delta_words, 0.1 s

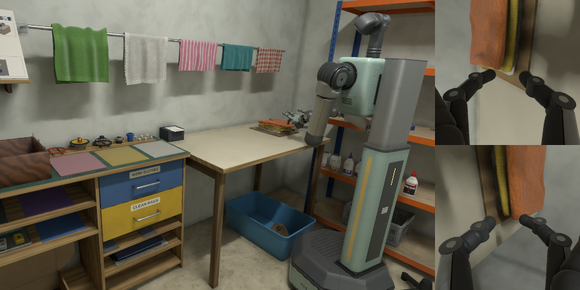R 666 439 2122, -74 50 45, -34 -85 39, 31, tips 0 -25 145, 23 102 129, 0 24 147, -23 103 129. L 542 441 2012, -29 49 82, 34 85 -39, 31, tips 0 25 145, 23 -102 129, 0 -24 147, -23 -102 129. Base. Camera 1286, 2 29 96, 100 -6 0

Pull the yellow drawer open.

R right 7 up 4 near 2 open 2t500500500i500500500m500500500r500500500 L right 1 up 4 near 6 tipaway 0 open 1t500500500i500500500m500500500r500500500 B500500500
